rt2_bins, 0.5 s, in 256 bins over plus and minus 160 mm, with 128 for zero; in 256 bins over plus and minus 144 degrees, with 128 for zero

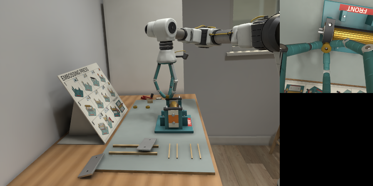R 426 -310 119, 0 0 -100, 53 85 0, 18, tips 0 -16 199, 14 7 199, -12 8 199. Base. Camera 556 721 379, -1 -97 -23, -100 2 -6

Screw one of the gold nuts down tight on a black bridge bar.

0 127 129 129 128 128 128 217 128 125 128 132 130 128 125 130 128 128 128 128
